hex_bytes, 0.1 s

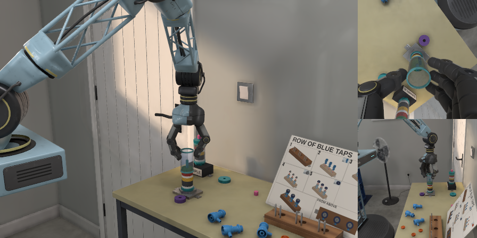R 21 496 1448, -4 100 -1, -100 -4 3, 44, tips 0 -33 175, 30 30 178, 0 35 178, -30 30 177. Camera 1387, -1 25 97, 100 2 0

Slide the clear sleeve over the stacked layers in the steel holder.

7FF7FB896800800800CE7800800800800800800800800800800800800
